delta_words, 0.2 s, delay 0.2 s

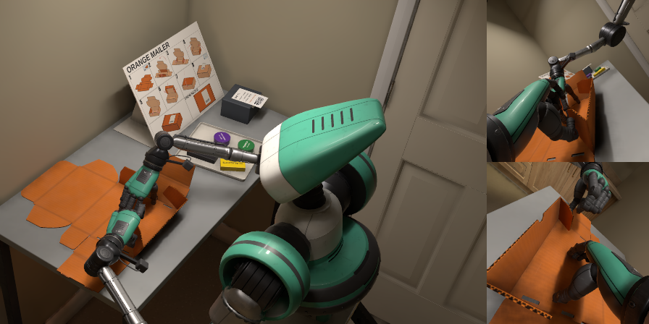R -140 1342 1353, -2 100 0, -51 -2 -86, 88, tips 15 -5 124, 21 98 125, 4 97 125, -12 99 122, -28 99 105. L -137 1287 1233, 20 73 65, -21 68 -70, 27, tips 16 -18 106, 16 -76 107, 6 -44 74, -10 -40 66, -21 -39 60. Base. Camera 2158, 8 64 77, 99 -12 0

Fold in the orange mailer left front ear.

R right 1 down 10 away 1 tipright 1 open 6t500498500i500500499m499507501r500500500l500500500 L right 33 down 19 away 13 cw 1 close 1t500500500i500500500m500501501r500500500l501501500 B500500500
